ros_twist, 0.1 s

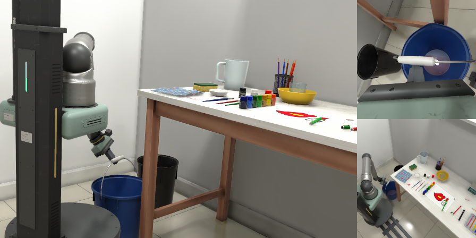R 408 69 373, 38 -48 -79, -92 -15 -35, 0. Base. Camera -1049 -941 974, 88 42 -21, 44 -89 8

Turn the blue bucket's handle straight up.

twist: {linear: {x: -0.003, y: -0.061, z: -0.001}, angular: {x: 0.00, y: 0.00, z: 0.00}}
gripper: {position: 0.000}
cmd_vel: {linear: {x: 0.000, y: 0.000}, angular: {z: 0.00}}
